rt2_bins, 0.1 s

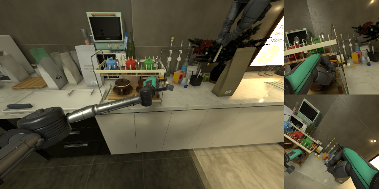R 441 -229 443, 37 0 -93, 93 1 37, 0, tips 15 41 124, 25 49 125, 6 52 125, -10 43 56, -22 42 51. L 649 -94 165, 59 -42 -69, -80 -16 -58, 0, tips 15 -41 123, 23 -53 126, 7 -52 125, -10 -43 56, -22 -42 51. Base. Head 0 30. Camera 138 0 472, 81 0 -59, 0 -100 0

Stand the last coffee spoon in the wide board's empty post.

0 128 128 128 128 128 128 254 128 128 128 128 128 128 128 128 128 128 128 128 128 128 128 128 128 128 128 128 128 255 128 128 128 128 128 128 128 128 128 128 128 128 128 128 128 128 128 128 128 128
